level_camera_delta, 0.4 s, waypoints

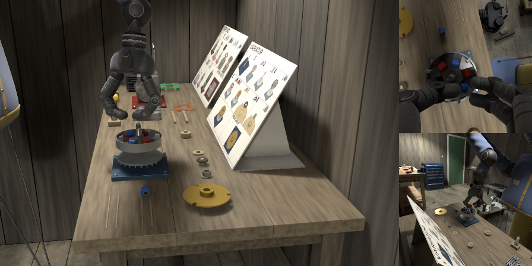R -177 330 1022, -9 96 -26, -99 -5 14, 14, tips 0 -19 158, 15 17 160, -15 17 160. Base. Camera 456, 0 34 94, 100 0 0

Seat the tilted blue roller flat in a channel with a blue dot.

R493500503513572483501t500500500i500500500m500500500 B500500500
